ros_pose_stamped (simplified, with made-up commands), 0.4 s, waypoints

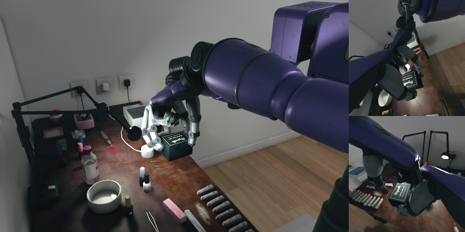R 579 -409 125, -2 63 -78, 100 4 1, 96, tips 27 21 218, 41 143 220, 10 143 219, -18 75 98, -39 73 89. L 568 -387 165, -1 7 -100, -30 95 7, 65, tips 26 -19 218, 27 -144 219, 11 -76 130, -17 -70 116, -37 -68 104. Camera 938 293 644, -41 -79 -46, -89 45 2
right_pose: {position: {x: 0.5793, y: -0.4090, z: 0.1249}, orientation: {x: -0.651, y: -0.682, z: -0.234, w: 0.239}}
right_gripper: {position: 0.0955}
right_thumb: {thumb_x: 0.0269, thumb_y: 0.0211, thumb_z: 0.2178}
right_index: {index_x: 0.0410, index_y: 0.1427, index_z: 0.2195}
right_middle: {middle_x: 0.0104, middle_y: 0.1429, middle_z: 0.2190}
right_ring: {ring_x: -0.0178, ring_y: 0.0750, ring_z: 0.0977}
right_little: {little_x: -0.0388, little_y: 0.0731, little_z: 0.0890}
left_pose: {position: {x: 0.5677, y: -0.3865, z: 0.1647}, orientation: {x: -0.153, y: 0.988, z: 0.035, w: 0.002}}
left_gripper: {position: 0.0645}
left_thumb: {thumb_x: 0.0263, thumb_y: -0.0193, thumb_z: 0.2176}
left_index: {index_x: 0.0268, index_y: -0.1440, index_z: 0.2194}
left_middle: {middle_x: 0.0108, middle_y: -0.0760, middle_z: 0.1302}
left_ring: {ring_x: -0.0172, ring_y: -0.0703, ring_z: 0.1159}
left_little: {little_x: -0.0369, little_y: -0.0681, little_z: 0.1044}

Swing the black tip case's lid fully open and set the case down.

right_pose: {position: {x: 0.5793, y: -0.4089, z: 0.1256}, orientation: {x: -0.653, y: -0.680, z: -0.235, w: 0.236}}
right_gripper: {position: 0.0814}
right_thumb: {thumb_x: 0.0300, thumb_y: 0.0591, thumb_z: 0.2117}
right_index: {index_x: 0.0395, index_y: 0.1232, index_z: 0.2177}
right_middle: {middle_x: 0.0108, middle_y: 0.1246, middle_z: 0.2154}
right_ring: {ring_x: -0.0174, ring_y: 0.0750, ring_z: 0.0975}
right_little: {little_x: -0.0377, little_y: 0.0725, little_z: 0.0888}
left_pose: {position: {x: 0.5677, y: -0.3870, z: 0.1486}, orientation: {x: -0.153, y: 0.988, z: 0.032, w: 0.003}}
left_gripper: {position: 0.0647}
left_thumb: {thumb_x: 0.0261, thumb_y: -0.0188, thumb_z: 0.2177}
left_index: {index_x: 0.0268, index_y: -0.1442, index_z: 0.2194}
left_middle: {middle_x: 0.0108, middle_y: -0.0759, middle_z: 0.1297}
left_ring: {ring_x: -0.0174, ring_y: -0.0700, ring_z: 0.1151}
left_little: {little_x: -0.0370, little_y: -0.0680, little_z: 0.1044}
